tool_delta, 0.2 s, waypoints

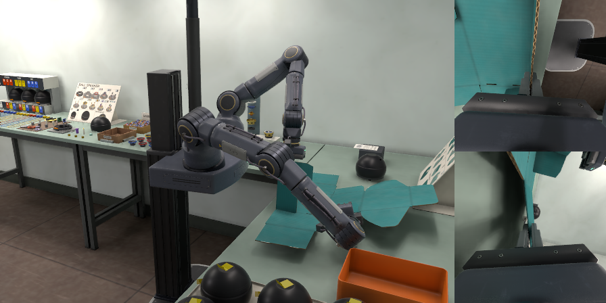R 412 631 1283, 25 12 96, -24 -95 19, 6. L 243 586 1528, -4 100 -9, -92 -1 39, 2. Base. Camera 1475, 0 30 95, 100 1 0

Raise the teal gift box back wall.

R509491502500499482494 L509498513500492506528
